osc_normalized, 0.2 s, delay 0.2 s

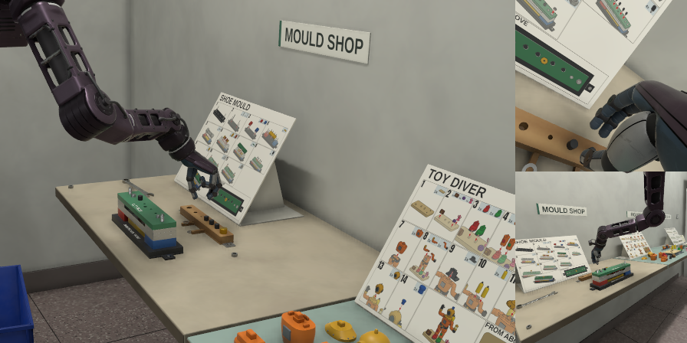R 433 -294 87, 0 1 -100, 87 -49 0, 22, tips 13 22 105, 20 56 105, 5 56 106, -8 34 56, -18 33 50. Base. Camera -592 -1534 594, 67 69 -27, 72 -69 4

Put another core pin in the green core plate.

[0.002, 0.000, -0.007, 0.000, 0.000, 0.000, 0.46, 0.000, 0.000, 0.000, 0.000, 0.000, 0.000, 0.000, 0.000, 0.000, 0.000, 0.000, 0.000, 0.000, 0.000, 0.000, 0.000, 0.000, 0.000]
